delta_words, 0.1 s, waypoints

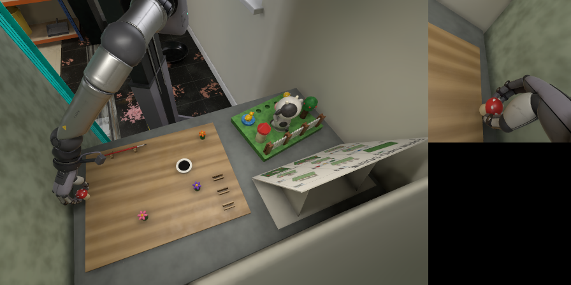R -413 617 197, 0 100 0, -40 0 -92, 26, tips 12 18 105, 20 56 105, 5 57 106, -8 35 48. Base. Camera 702, 1 84 54, 100 -1 0

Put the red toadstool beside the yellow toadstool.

R right 54 up 51 away 10 ccw 8 close 14t502512497i499494498m500494498r500499500 B499500500
